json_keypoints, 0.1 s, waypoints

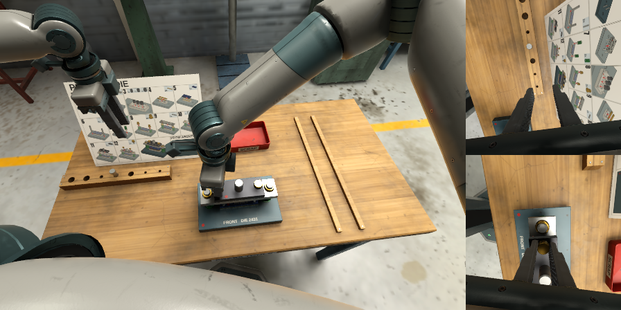R 366 106 143, 0 0 -100, 99 11 0, 23. L 451 400 237, 0 0 -100, 95 31 0, 38. Base. Head 12 56. Camera 125 18 689, 55 11 -83, 20 -98 0
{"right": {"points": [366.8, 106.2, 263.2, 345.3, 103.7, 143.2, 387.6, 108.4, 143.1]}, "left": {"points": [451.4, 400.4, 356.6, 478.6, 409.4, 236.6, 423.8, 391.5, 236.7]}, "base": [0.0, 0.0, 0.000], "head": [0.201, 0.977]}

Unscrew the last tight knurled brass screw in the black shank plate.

{"right": {"points": [366.9, 105.8, 262.6, 356.4, 104.4, 142.6, 376.6, 106.6, 142.6]}, "left": {"points": [451.3, 401.3, 356.5, 478.8, 409.8, 236.5, 424.2, 391.4, 236.5]}, "base": [0.4, 0.0, 0.000], "head": [0.199, 0.974]}
